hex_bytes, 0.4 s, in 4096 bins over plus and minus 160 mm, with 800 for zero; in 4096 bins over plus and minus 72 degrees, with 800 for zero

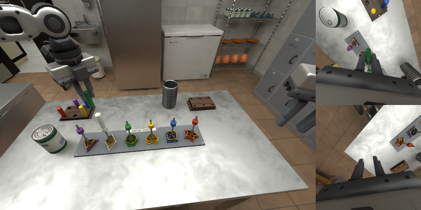R 300 222 179, 0 100 0, -90 0 44, 28. L -233 263 329, -1 100 0, 63 0 77, 16. Base. Head 3 43. Camera 453, 0 68 73, 100 0 0

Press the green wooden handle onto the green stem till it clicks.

800800800800800800BEA36E93B716800800800FFB800800800800800
